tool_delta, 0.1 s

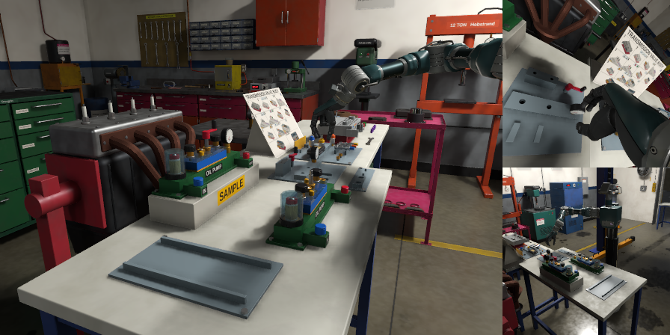R 255 260 1274, 1 100 0, -72 1 69, 30, tips 15 24 125, 24 69 125, 6 69 126, -10 40 66, -21 39 60. Base. Camera 392, 0 28 96, 100 1 0

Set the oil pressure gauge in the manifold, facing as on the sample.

R496526506499501480499t500500500i500500501m500500500r500499500l501500500 B500500500
